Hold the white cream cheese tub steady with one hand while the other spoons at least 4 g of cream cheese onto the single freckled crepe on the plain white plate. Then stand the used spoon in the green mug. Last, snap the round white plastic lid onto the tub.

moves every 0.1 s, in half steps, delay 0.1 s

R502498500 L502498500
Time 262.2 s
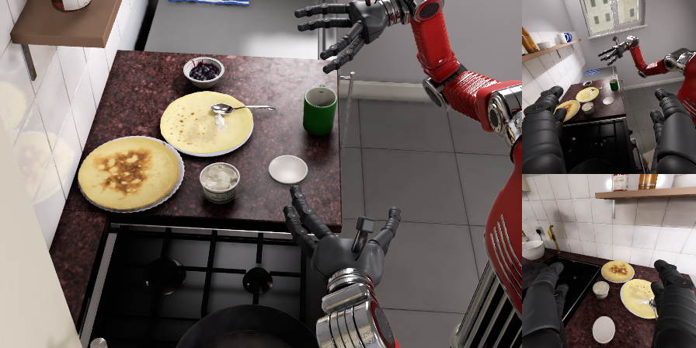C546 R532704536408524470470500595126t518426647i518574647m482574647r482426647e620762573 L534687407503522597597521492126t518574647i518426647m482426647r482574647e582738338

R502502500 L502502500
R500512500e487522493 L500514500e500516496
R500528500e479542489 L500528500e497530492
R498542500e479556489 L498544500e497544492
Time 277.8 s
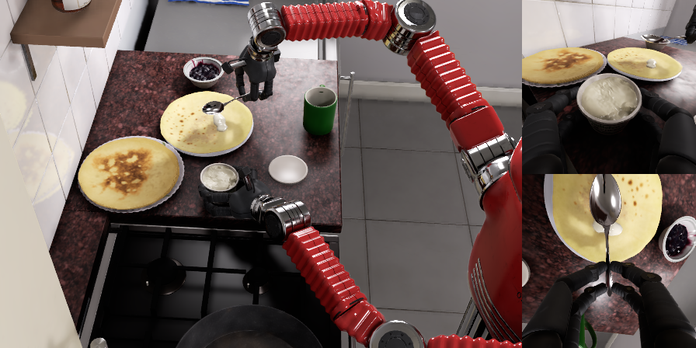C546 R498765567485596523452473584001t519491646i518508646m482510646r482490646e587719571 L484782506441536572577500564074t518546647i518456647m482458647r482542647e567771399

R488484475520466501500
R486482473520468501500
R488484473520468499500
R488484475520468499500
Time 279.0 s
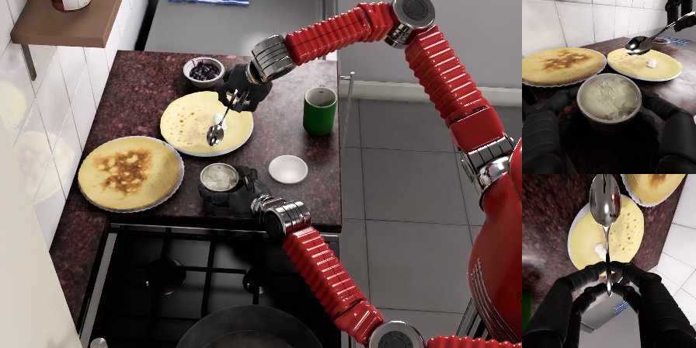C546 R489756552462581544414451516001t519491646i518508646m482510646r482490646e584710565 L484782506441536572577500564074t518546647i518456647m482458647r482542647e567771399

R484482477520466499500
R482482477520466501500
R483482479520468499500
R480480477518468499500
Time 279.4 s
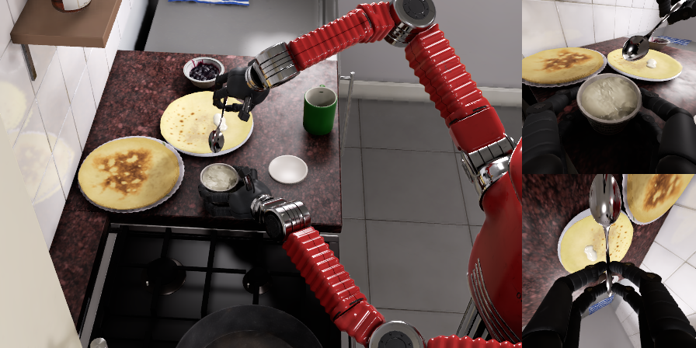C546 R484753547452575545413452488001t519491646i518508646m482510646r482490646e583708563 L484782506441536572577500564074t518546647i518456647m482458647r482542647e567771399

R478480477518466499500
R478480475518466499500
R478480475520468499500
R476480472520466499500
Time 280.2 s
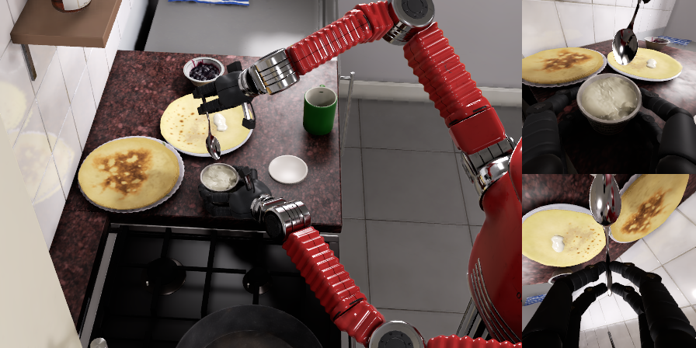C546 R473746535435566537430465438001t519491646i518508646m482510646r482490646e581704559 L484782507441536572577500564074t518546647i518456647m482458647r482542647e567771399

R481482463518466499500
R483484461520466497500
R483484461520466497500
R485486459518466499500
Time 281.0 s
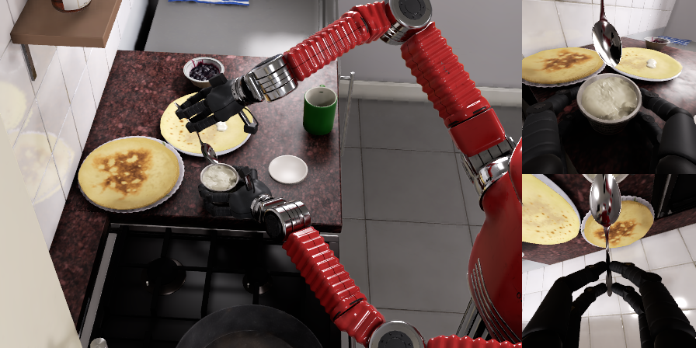C546 R466742518423561520467489406001t519491646i518508646m482510646r482490646e578701554 L484782506441536572577500564074t518546647i518456647m482458647r482542647e567771399

R510500473515484513500
R519508483514490523500i500477488e507516520
R523512488510496527500e506524526
R522512495506498524500
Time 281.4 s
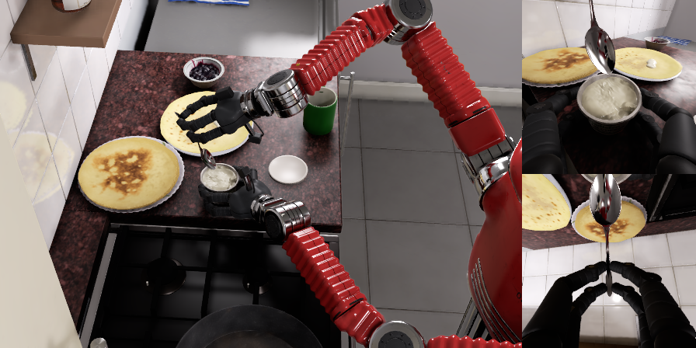C546 R468743513415549517479497402001t519491646i518508646m482510646r482490646e579701556 L483782506441536572577500564074t518546647i518456647m482458647r482542647e567771399

R514506497503500516500
R508502497503500508500
hold
R502496502
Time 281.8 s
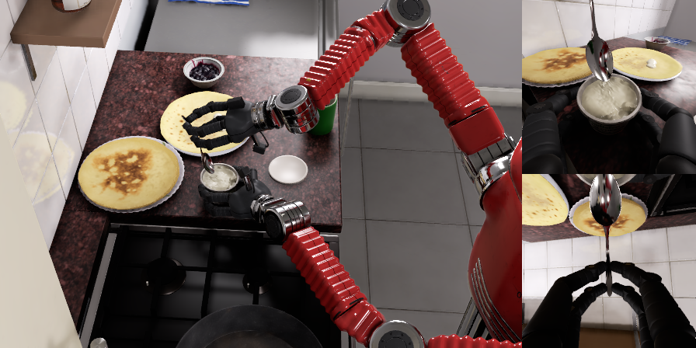C546 R470744512410540518479498402001t519491646i518508647m482510646r482490646e579705559 L483782506441536572577500564074t518546647i518456647m482458647r482542647e567771399

R502496502
hold
hold
R502500500
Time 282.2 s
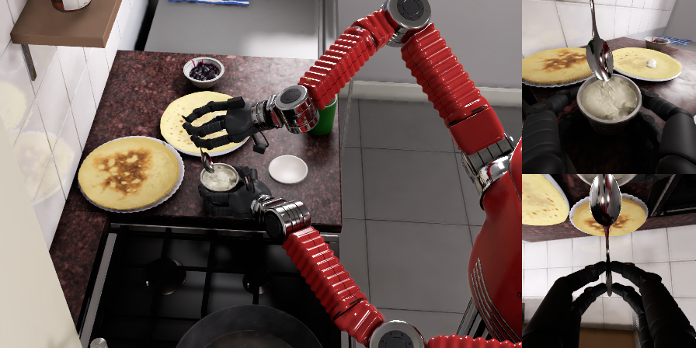C546 R470744512410540518479498402001t519491646i518508647m482510646r482490646e579705559 L484782506441536572577500564074t518546647i518456647m482458647r482542647e567771399

R502508500
R502518500
R502526502
R502530502498500498500
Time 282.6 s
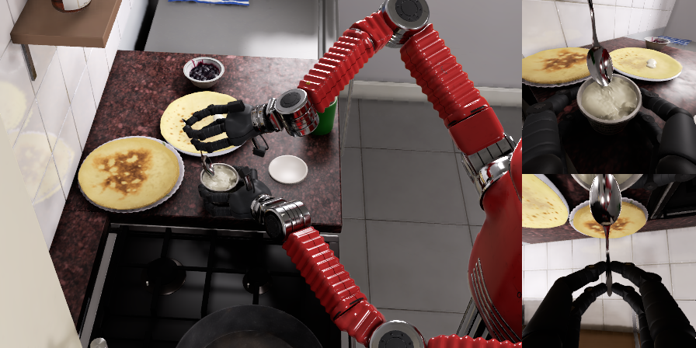C546 R470747512410540518479498402001t519491646i518508647m482510646r482490646e579705559 L484782506441536572577500564074t518546647i518456647m482458647r482542647e567771399

R504532502498502496500 Lt500496500i500506500m500503500r500497500
R508526499497500490500
R512518497495500482500
R508512499492500474500
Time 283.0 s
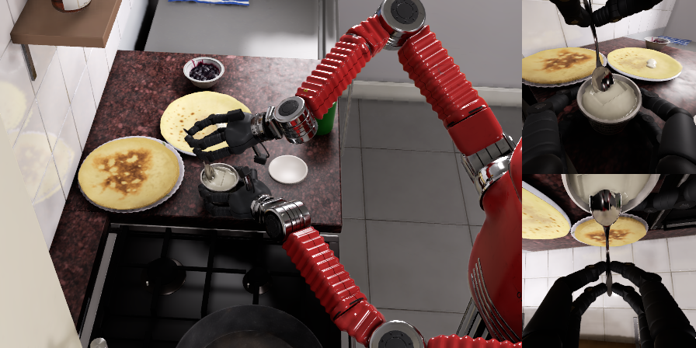C546 R470754512413545518479497402001t519491646i518508647m482510646r482490646e577707559 L484782506441536572577500564073t518545647i518456647m482459647r482541647e567771399

R500512500492500468500
R492512503492500464500
R488510503489500463500
R482504505489500463500
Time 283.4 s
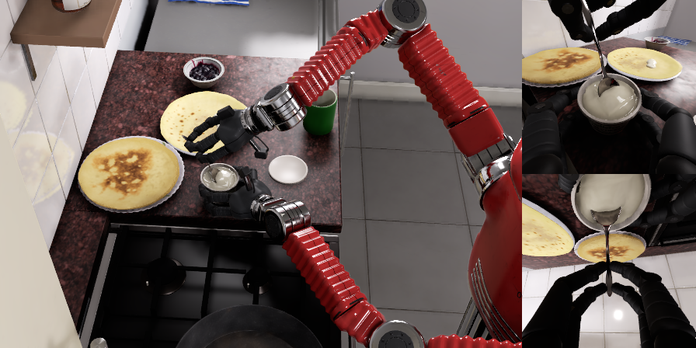C546 R470758512425565515477496403001t519491646i518508647m482510646r482490646e577704556 L484782506441536572577500564073t518545647i518457647m482459647r482541647e567771399

R478498507490500465500
R478486505490500467500
R480478505490500471500
R488470503495500482500
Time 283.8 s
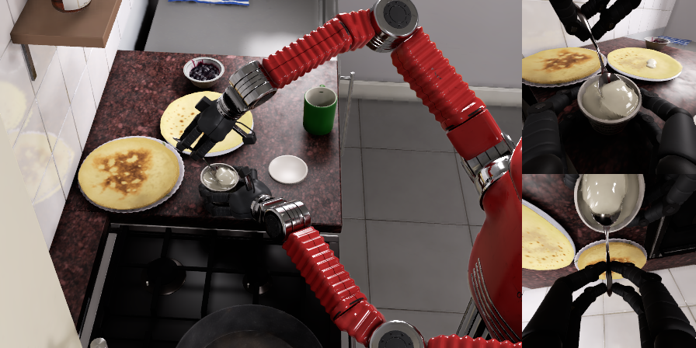C546 R466758513444582509476494403001t519491646i518508647m482510646r482490646e571702550 L484782507441536572577500564072t518545647i518457647m482459647r482541647e567771399

R496468502
R502476500
R504488500500500500500
hold
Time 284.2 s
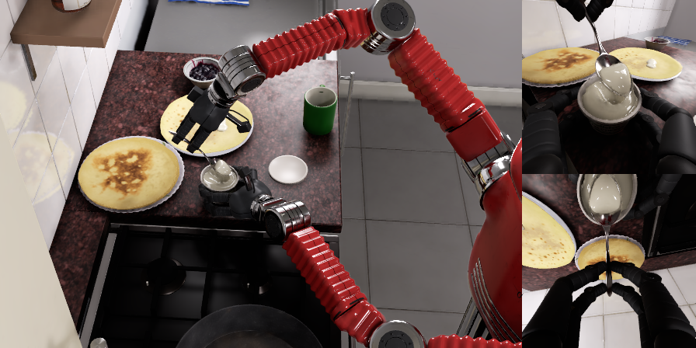C546 R465753514448585508476494403001t519491646i518508647m482510646r482490646e569701546 L484782506441536572577500564072t518545647i518457647m482459647r482541647e567771399

hold
R502498502
R502496504 Lt500496500
R501492512502502504500
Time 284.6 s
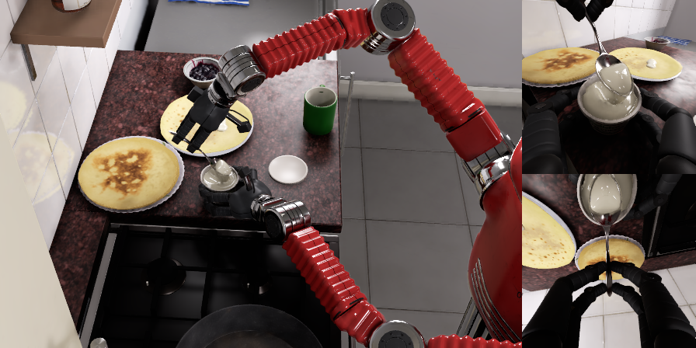C546 R465753514449585508476494403001t519491646i518508647m482510646r482490646e569701546 L484782506441536572577500564072t518545647i518457647m482459647r482541647e567771399

R502486526505504510500 Li500504500
R505480544507506520500 Lt500497500m500501500
R506474560510508525500 Li500503500r500499500
R507472568512510527500
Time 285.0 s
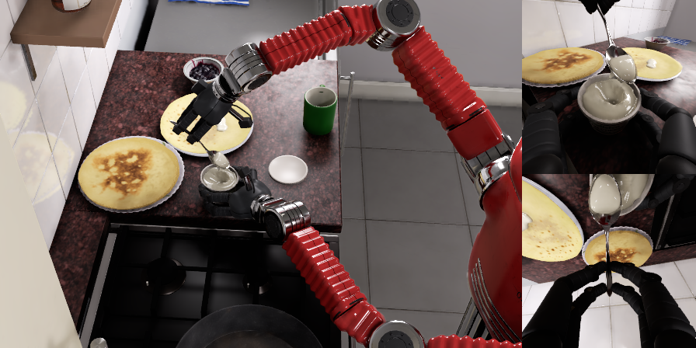C546 R465751520441580513473495404001t519491646i518508647m482510646r482490646e572701549 L484782506441536572577500564072t518545647i518457647m482459647r482541647e567771399

R507474572514512529500 Lt500498500
R509476570516512531500
R512478563514512531500 Lt500497500
R516480557514510531500 Li500504500r500498500
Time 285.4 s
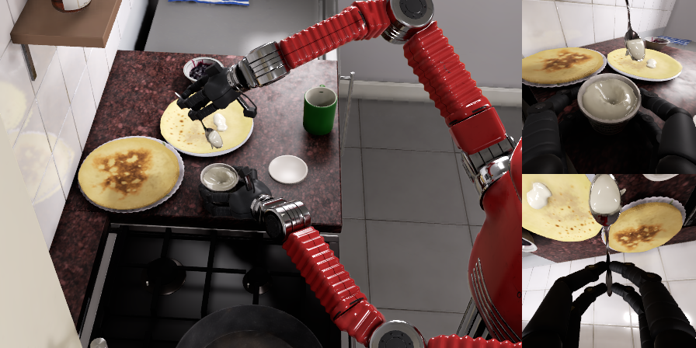C546 R466745535427563525466499406001t519491646i518508647m482510646r482490646e580702558 L484782507441536572577500564072t518545647i518457647m482459647r482541647e567771399

R517482549516510531500
R521486543516510531500
R522488535516510531500e520540535 Lr500499500
R528492528516510531500
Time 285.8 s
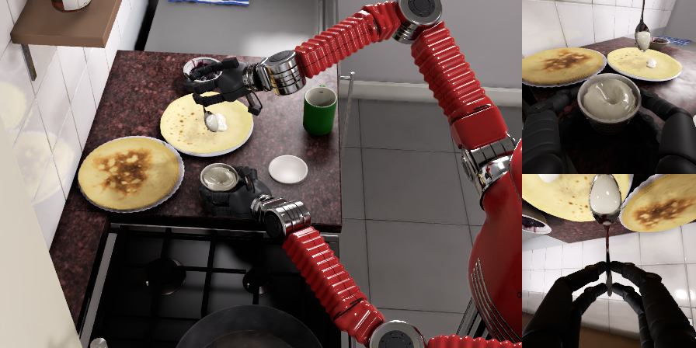C546 R469742546417543537460501408001t519491646i518508647m482510646r482490646e587707566 L484782506441536572577500564072t518545647i518457647m482459647r482541647e567771399

R530494522516510533500
R531496514516510533500
R533500508516508531500
R530502506514508529500
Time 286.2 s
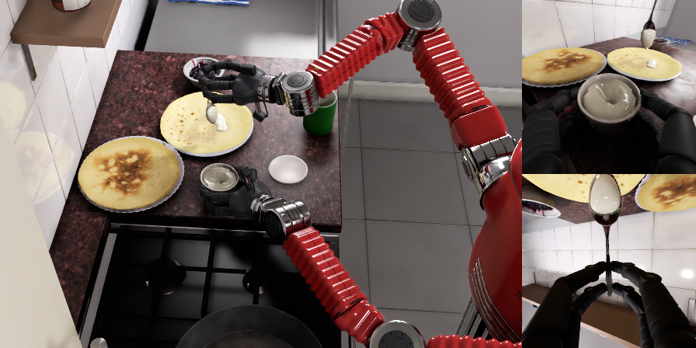C546 R475741550413518546453501412001t519491646i518508647m482510646r482490646e590717572 L484782506441536572577500564072t518545647i518457647m482459647r482541647e567771399

R526504504514506527500
R522504502512506523500
R520506503509504519500
R516506503507504516500
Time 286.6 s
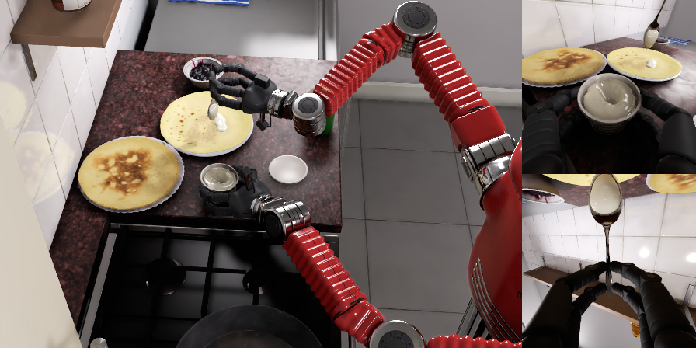C546 R480742550414498550450500414001t519491646i518508647m482510646r482490646e590723574 L484782506441536572577500564072t518545647i518457647m482459647r482541647e567771399

R512506501507504512500
R510504499505502508500
R508504499502500504500
R506504502502500502500
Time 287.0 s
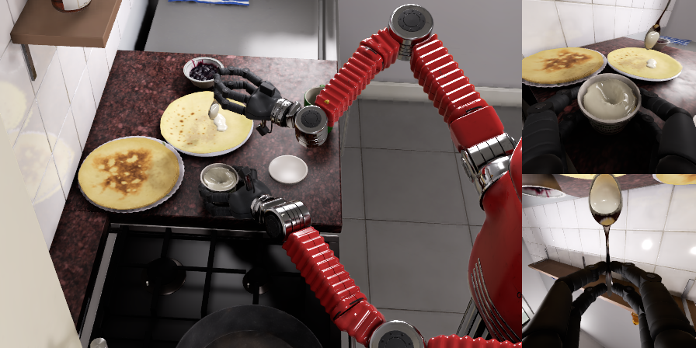C546 R482743550415490552448500414001t519491646i518508647m482510646r482490646e589725574 L484782506441536572577500564072t518545647i518456647m482459647r482541647e567771399

R504504500502500502500
R502504498
R504502498500500502500
R504502500
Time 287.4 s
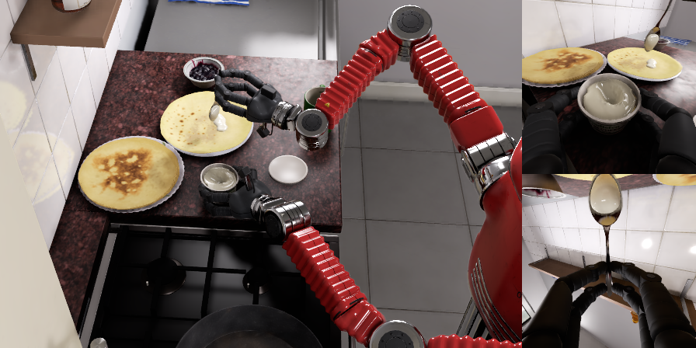C546 R483745550415489551448500414001t519491646i518508647m482510646r482490646e589726574 L484782507441536572577500564072t518545647i518456647m482459647r482541647e567771399

R504504500502500504500
R504504500
R504502498
R504502498500500502500
